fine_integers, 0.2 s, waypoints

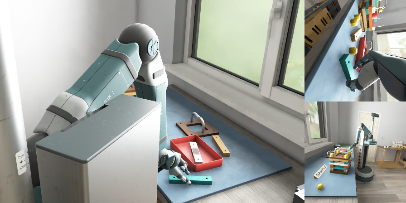R -75 -509 35, -56 -32 -77, 44 -90 5, 25, tips 15 19 124, 16 75 126, 6 43 74. Base. Camera -381 402 714, 41 -83 -38, -89 -46 3
-7525,-50950,3477,27099,5984,-9667,2514,1511,1880,12427,1553,7465,12557,614,4325,7436,0,0,0

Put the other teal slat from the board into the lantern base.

-7426,-50963,2808,27086,5972,-9685,2483,1545,1856,12429,1552,7470,12554,610,4326,7448,-1,0,3
